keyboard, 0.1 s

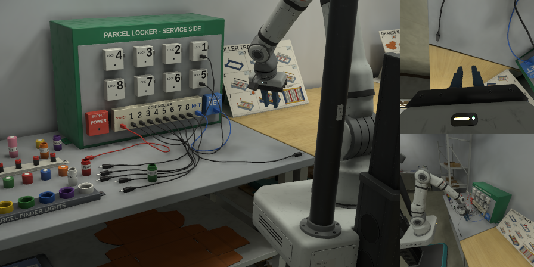R 240 452 1628, 23 88 42, -87 0 49, 21. Base. Camera 618, 1 33 95, 100 -2 0

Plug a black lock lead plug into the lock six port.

> d15 f15 s10 e5
